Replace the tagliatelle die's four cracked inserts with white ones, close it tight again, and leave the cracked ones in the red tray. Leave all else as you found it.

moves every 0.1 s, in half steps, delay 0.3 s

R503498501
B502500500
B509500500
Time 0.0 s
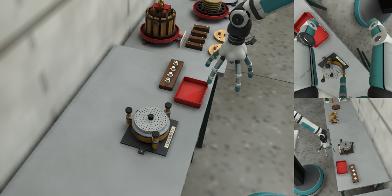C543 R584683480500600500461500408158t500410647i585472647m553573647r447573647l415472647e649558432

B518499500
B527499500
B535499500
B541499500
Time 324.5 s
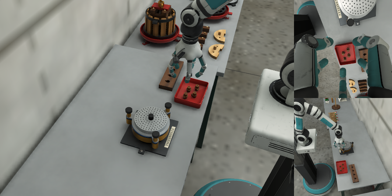C543 R543685484500600500496500600080t500452646i545485647m528539647r472539647l455485646e608554446

hold
hold
hold
hold
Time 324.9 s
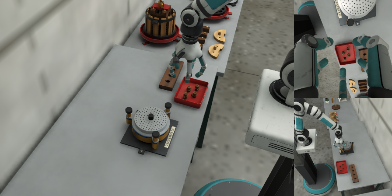C543 R543685484500600500496500600080t500452646i545485647m528539647r472539647l455485646e608554446

done
